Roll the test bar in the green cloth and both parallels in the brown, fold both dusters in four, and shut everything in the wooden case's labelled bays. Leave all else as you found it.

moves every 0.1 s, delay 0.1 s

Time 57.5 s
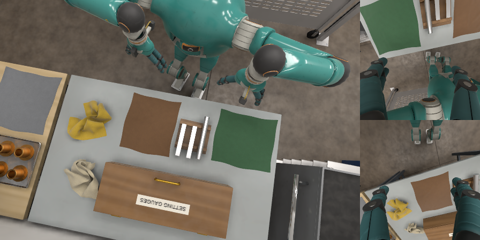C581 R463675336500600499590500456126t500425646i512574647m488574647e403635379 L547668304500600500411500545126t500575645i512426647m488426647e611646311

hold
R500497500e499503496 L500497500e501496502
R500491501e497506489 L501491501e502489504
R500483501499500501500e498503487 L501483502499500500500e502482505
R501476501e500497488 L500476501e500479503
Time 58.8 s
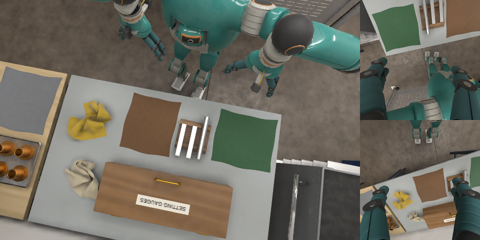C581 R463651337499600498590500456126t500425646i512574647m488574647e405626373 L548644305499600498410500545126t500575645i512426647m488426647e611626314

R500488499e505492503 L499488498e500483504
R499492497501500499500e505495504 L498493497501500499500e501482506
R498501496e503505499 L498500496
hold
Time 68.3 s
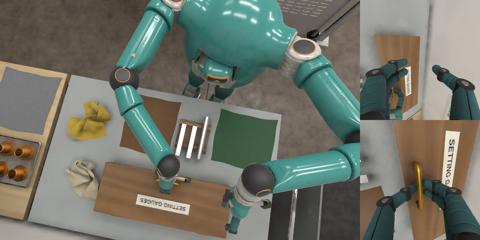C581 R482710220493594466482465408012t500485645i512513647m488513647e451650306 L533666202489582444484443420050t500534645i512467647m488467647e611625253

Rt500505500i500494499m500494499
Rt500505500i500495499m500495499
Rt500505500i500497500m500497500
Rt500501500i500499500m500499500
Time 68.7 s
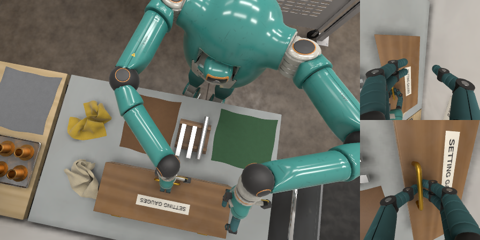C581 R482710220493594466482465408000t500491645i512506647m488506647e451650306 L533666202489582444484443420050t500534645i512467647m488467647e611625253

Rt500504497i500496498m500496498 Lt500497500i500503500m500503500
R501498500501501500500t500508495i500493496m500493496 L501501503499500500500t500495499i500504499m500504499e502496502
R501496499t500509495i500493496m500492496e504494498 L501503506498500501500t500497500i500503500m500503500
R501493499500500501500t500509496i500493497 L502505510497500501500t500494499i500505499m500505499
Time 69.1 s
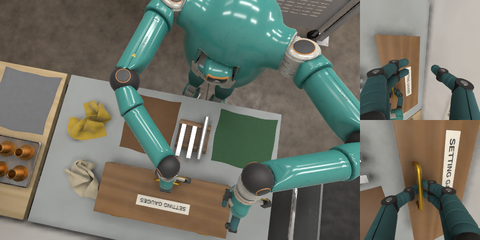C581 R482710220493594467481466408000t500493645i512505646m488505646e451650306 L533667202489582444484443420046t500532645i512469647m488469647e611625253

R500491499i500494498 L503506512496500501500t500501500i500501500m500501500
R500490498499500500500 L503508512496500501500i500499500m500499500
R500488497 L502509512496500501500
R500488497 L502509511496500500500
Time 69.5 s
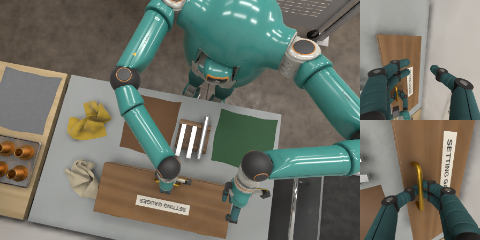C581 R482706219493594466481465408000t500494644i512504646m488504646e452648305 L534670207487578439485437424043t500531645i512471646m488471646e615625254

R500487497 L503509511496500500500
R500487497499500500500 L502510510496500501500
R500487496 L502510509496500501500
R500487496 L501510508496500501500
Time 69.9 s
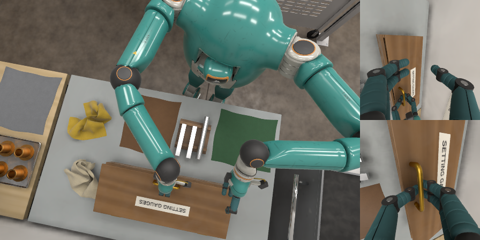C581 R481702217493594465481465408000t500494644i512504646m488504646e453646305 L535673211487574434486432428044t500531645i512470646m488470646e617626254

R500487496499500501500 L501510508497500501500
R499487495 L502512508497500500500
R499487495499500500500 L502512507497500500500
R499487495499500500500t500507497i500493497m500493497 L501512507497500501500
